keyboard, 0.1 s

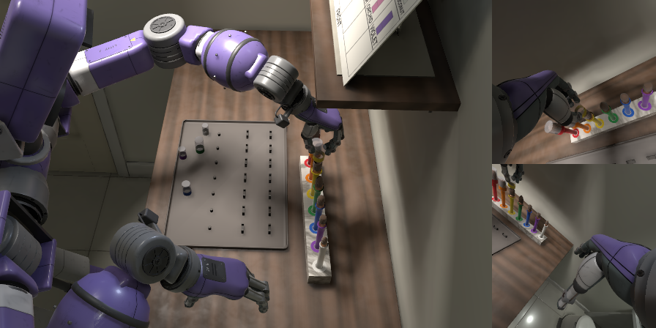R -44 793 376, 0 100 0, 99 0 13, 96, tips 15 -12 123, 21 106 124, 4 106 125, -13 107 122. L 157 849 758, 0 100 0, -100 0 -8, 18, tips 15 -29 124, 24 -63 126, 6 -63 125, -10 -43 55. Base. Camera 1055, -1 77 64, 100 1 0

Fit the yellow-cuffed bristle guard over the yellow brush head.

L> f1 s1 x14
